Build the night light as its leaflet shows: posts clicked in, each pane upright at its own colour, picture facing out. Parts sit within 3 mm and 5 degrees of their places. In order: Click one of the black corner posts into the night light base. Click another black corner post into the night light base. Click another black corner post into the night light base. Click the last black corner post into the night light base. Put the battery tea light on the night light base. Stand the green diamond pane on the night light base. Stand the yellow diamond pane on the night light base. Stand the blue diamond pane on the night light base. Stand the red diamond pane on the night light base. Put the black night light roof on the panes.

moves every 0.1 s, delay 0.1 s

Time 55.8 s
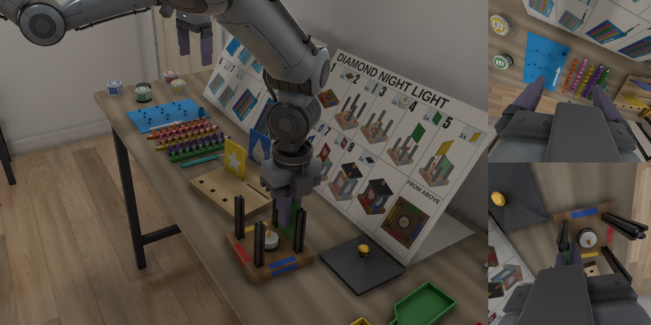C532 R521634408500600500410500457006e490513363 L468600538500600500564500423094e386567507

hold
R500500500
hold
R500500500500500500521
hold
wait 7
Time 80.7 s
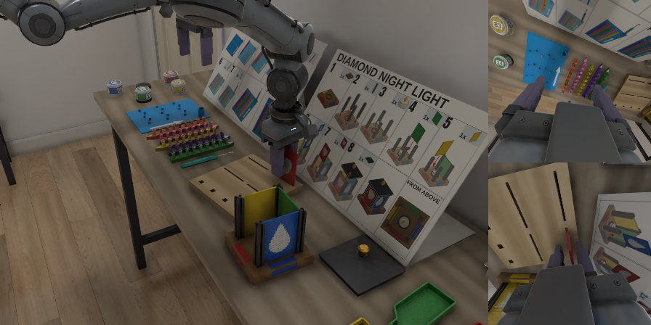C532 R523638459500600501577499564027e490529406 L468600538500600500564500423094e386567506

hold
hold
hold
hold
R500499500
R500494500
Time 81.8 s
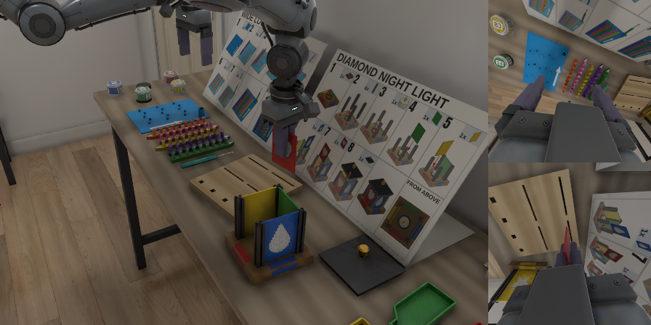C532 R523624457501600501577499564006e493523400 L468600538500600500564500423094e386567506

R490460472500504501500
R487468463500504500500e499480453
R484478455500505500500
R482487451500506501500
R482494449500506501500
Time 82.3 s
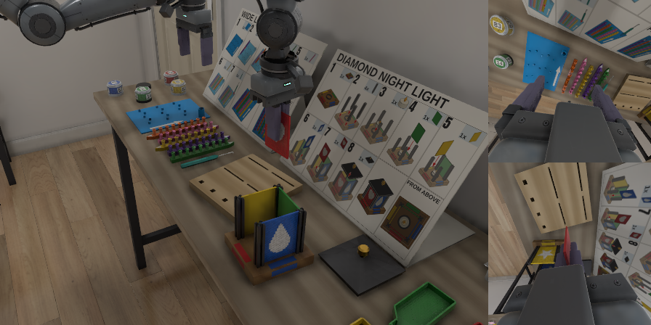C532 R516606438501600500582499557006e494512376 L468600538500600500564500423094e386567506

R482498448500506501500
R481501447500506501500
R482503449499506500500
R484504455499505500500
R486505462500505500500
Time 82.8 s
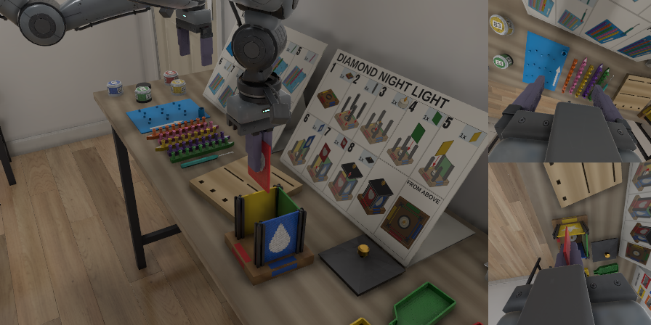C532 R507605409501600500588499547006e484510348 L468600537500600500564500423094e386567506

R491507475
R496509488500501501500
R499507497
R501503500
hold
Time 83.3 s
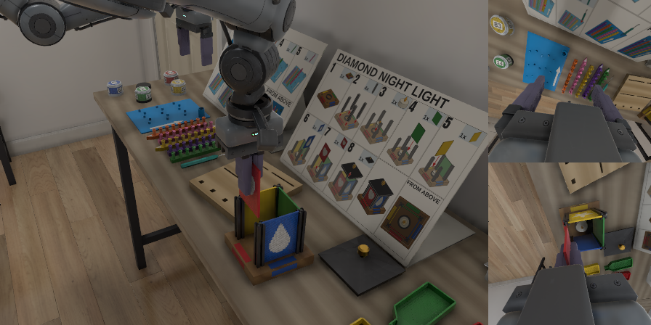C532 R503609400500600500590500544006e477509339 L468600538500600500564500423094e386567506

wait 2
R500501501
R499503501
R499505500
R500506499
R500505500
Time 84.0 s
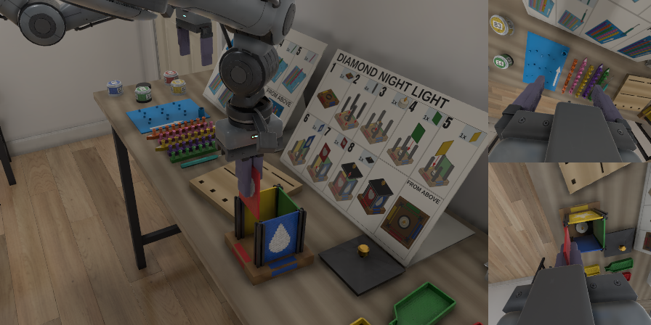C532 R503610400500600500590500544006e478509339 L468600538500600500564500423094e386567506

R500505500
R500505500
R500505500
R500504500
hold
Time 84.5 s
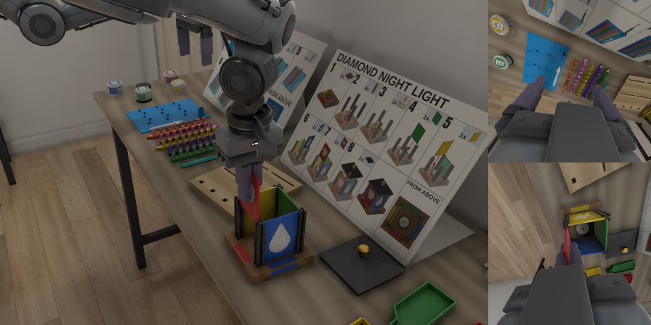C532 R503613400500600500590500544006e478510340 L468600538500600500564500423094e386567506

R500500500
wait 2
R500503500
R500507500
R500514500
R500520500500501499500
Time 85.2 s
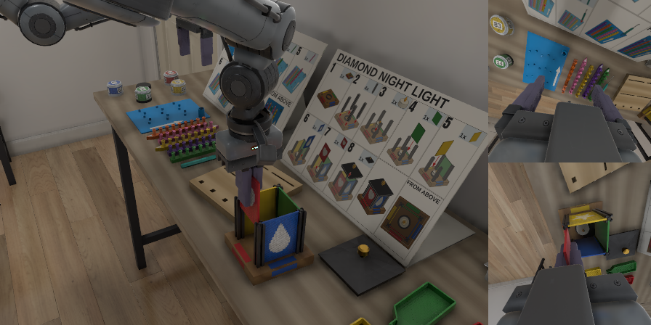C532 R503615400500600500590500544006e478511340 L468600538500600500564500423094e386567506

R500527500e506505509
R500530500500500500500
R500527500
R500523500
R500516500
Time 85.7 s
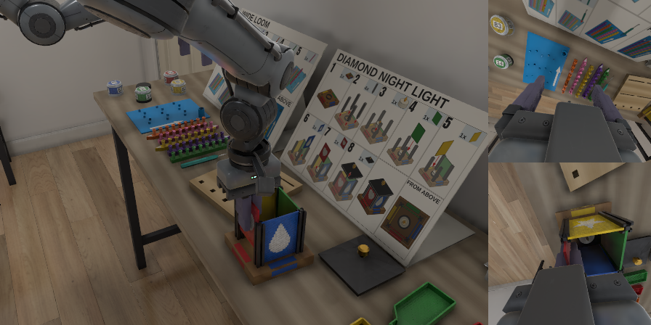C532 R503629400500600500590500543006e481515346 L468600538500600500564500423094e386566506

R500509500
R500504500
hold
hold
R500500500500500500527
hold
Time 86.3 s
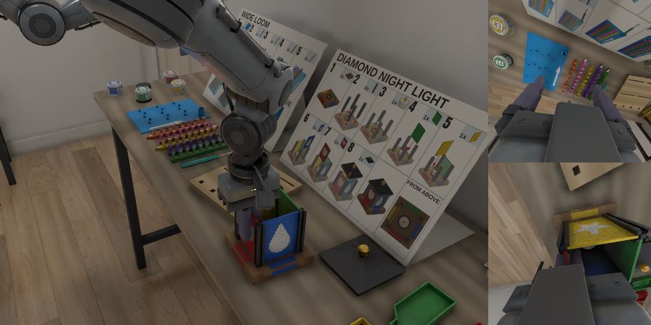C532 R503634400500600500590500544006e482517347 L468600538500600500564500423094e386566506

hold
hold
hold
hold
R500497500
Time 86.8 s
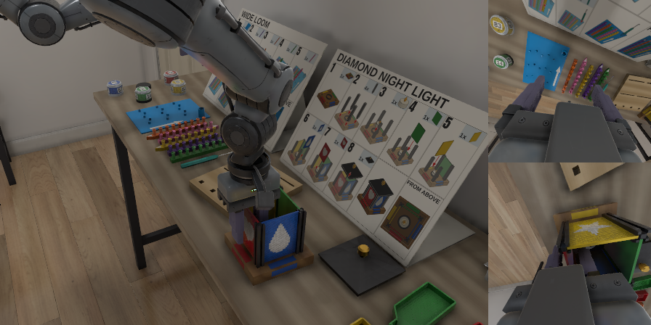C532 R503634400500600500590500544033e482517347 L468600538500600500564500423094e386566506

R500490500
R500480500
R500469500
R503467500
R508473499
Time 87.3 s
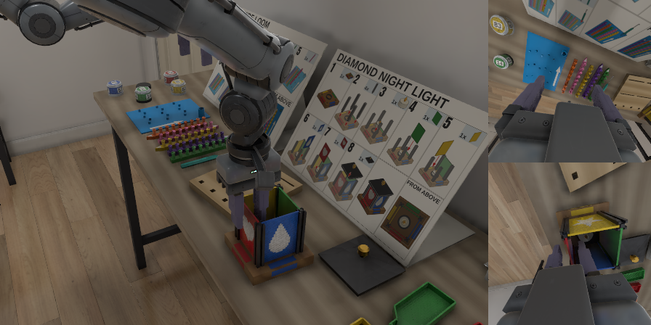C532 R504623400500600500590500544033e480513344 L468600538500600500564500423094e386566506

R519483498500499500500
R533492497
R546496496500499500500
R553498494499498500500
R555500494499498500500e516501527
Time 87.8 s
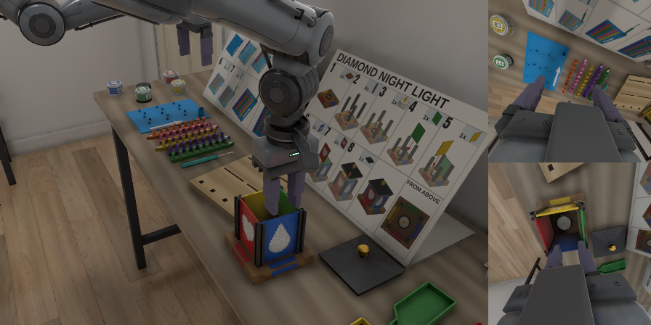C532 R521617398500600500589500545033e482512345 L468600538500600500564500423094e386566506

R555500495500498500500
R553503495500498499500
R548512494500498499500
R537523495
R524533498
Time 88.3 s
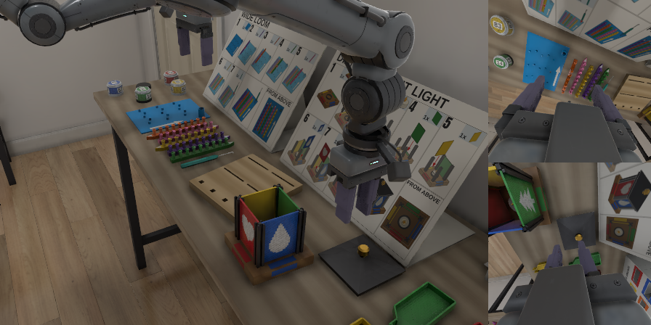C532 R550620396500600500587500549033e490515364 L468600538500600500564500423094e386567506

R513534498
R505526499
R501515499
hold
hold
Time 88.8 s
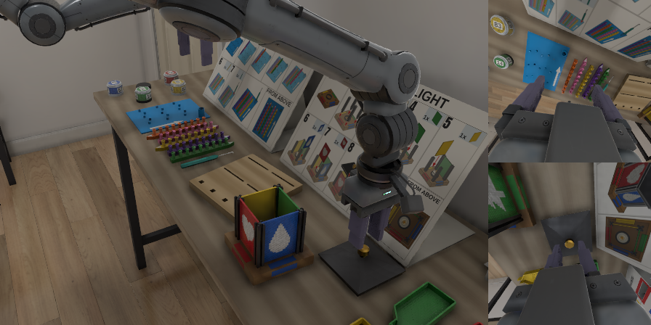C532 R554633395500600500587500549033e492525379 L468600538500600500564500423094e386567507

hold
R500504500
R501508499500499500500
R500514499
R500517500
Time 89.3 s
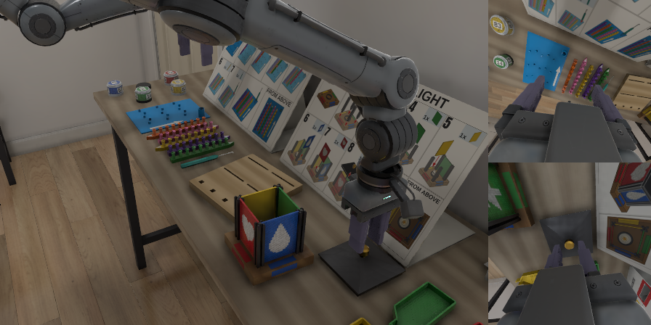C532 R555635395501600500587499549033e492527380 L468600538500600500564500423094e386567506

R500515501
R500510501
hold
hold
hold
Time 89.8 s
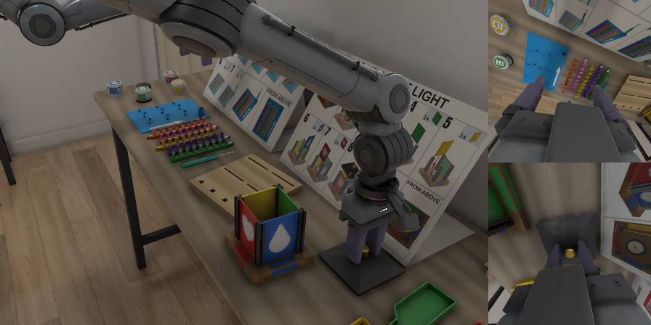C532 R555641395501600500587499549033e491532386 L468600538500600500564500423094e386567507

R500500500
R500500500500500500467
hold
hold
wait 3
R500499500
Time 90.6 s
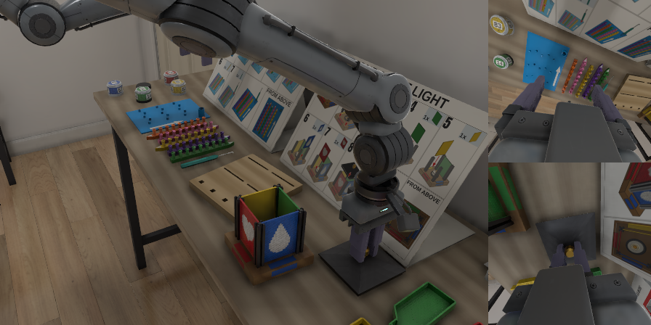C532 R555641395501600500587499549019e491532385 L468600538500600500564500423094e386567506

R500494500
R501486500
R501472500
R499460500
R495452503
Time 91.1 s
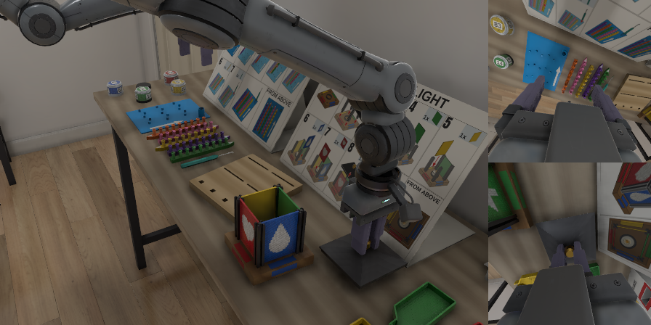C532 R555634395501600500587499549018e492527380 L468600538500600500564500423094e386567506

R490450507500501501500e499467472
R481456512
R472464516500501501500
R462476517500502501500
R455486517
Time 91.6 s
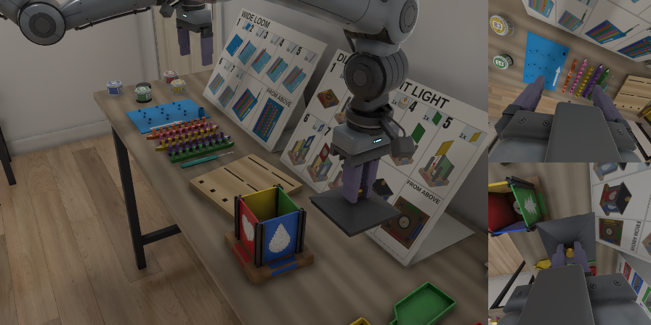C532 R546610400501600500588500548018e490511363 L468600538500600500564500423094e386566506

R449495513500502501500
R447500507
R452504501500502500500
R460505498
R475508498
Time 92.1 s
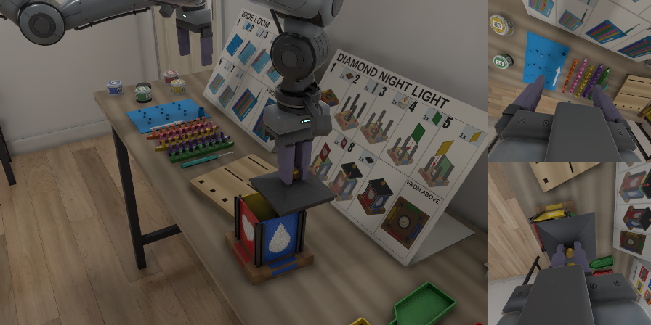C532 R520606405501600499589500545018e484509348 L468600538500600500564500423094e386566506

R489509499
R496507500
R499504500
hold
hold
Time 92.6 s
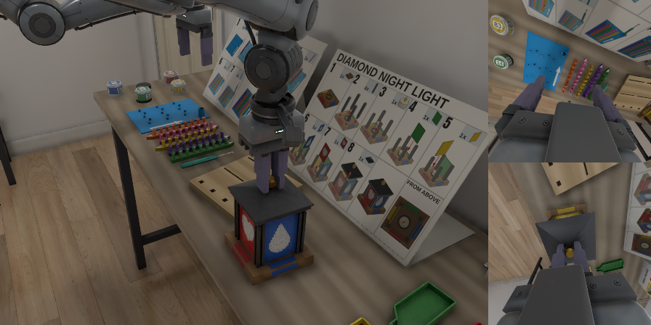C532 R512610404500600500590500544018e482510345 L468600538500600500564500423094e386566506

R500500500
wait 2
R500502500
R500504500
R500505500
R500505500
R500504500
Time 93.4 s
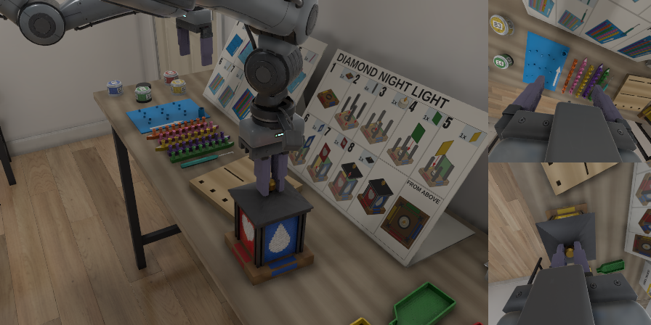C532 R512612404500600500590500544018e482511346 L468600538500600500564500423094e386566506

R500504500
R500504500
hold
R500500500
hold
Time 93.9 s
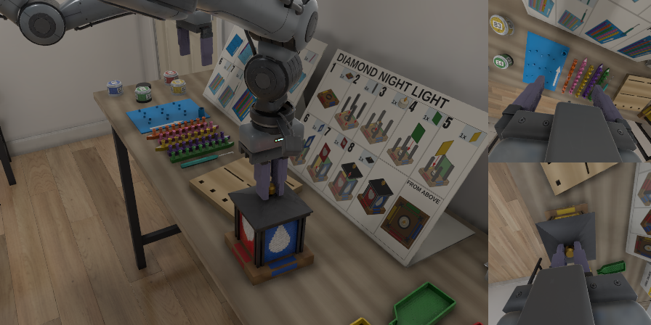C532 R512614404500600500590500544018e482511346 L468600538500600500564500423094e386566506

hold
hold
hold
hold
R500500500500500500521
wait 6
R500494499
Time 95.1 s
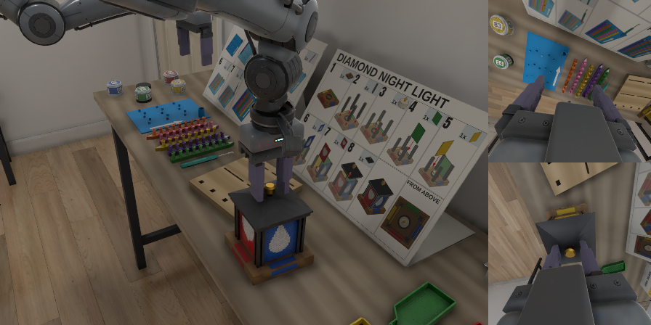C532 R512614404500600500590500544039e482511346 L468600538500600500564500423094e386566506

R500487499
R497479503
R491472508
R479474517
R465482526
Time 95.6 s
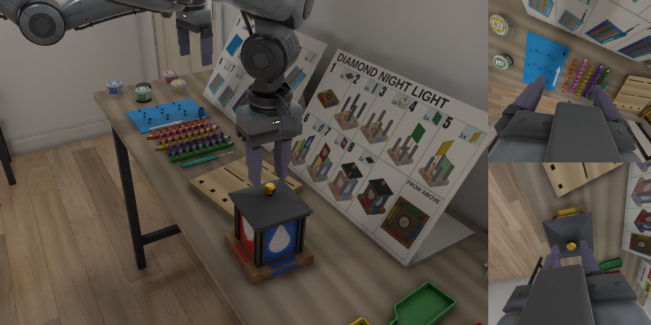C532 R511605405501600500590499544039e481509344 L468600538500600500564500423094e386566506

R458489532500500501500
R459494532
R468498524
R479499516
R489500508
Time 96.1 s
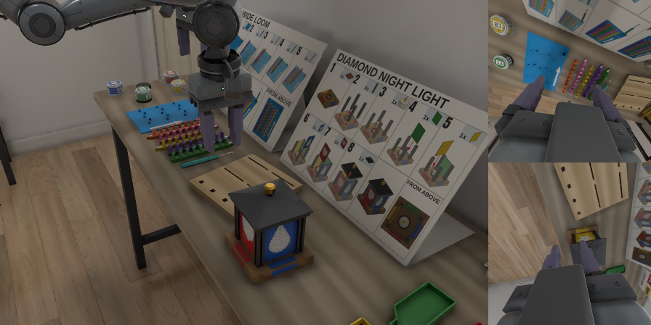C532 R490599420500600500590500544039e485510351 L468600538500600500564500423094e386566506

R496500503
hold
hold
hold
hold
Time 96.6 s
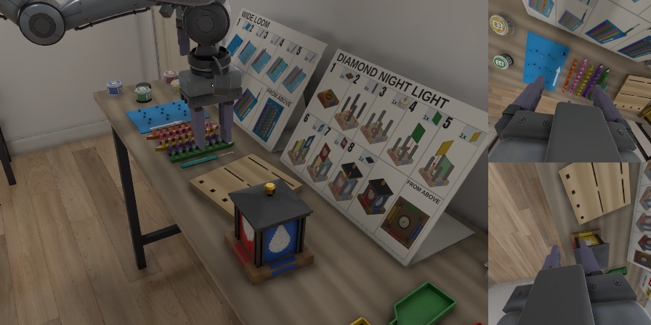C532 R487599422500600500590500544039e486510353 L468600538500600500564500423094e386566506

hold
hold
hold
hold
hold
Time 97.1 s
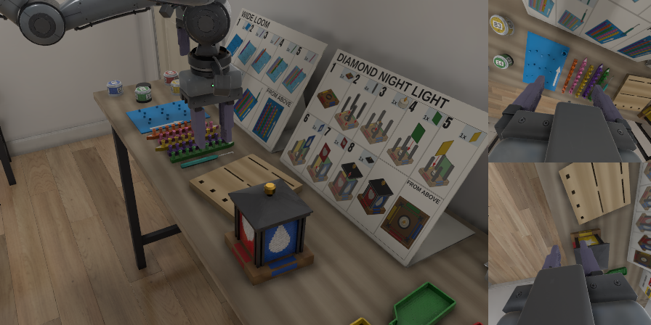C532 R487599422500600500590500544039e486510353 L468600538500600500564500423094e386566506

done
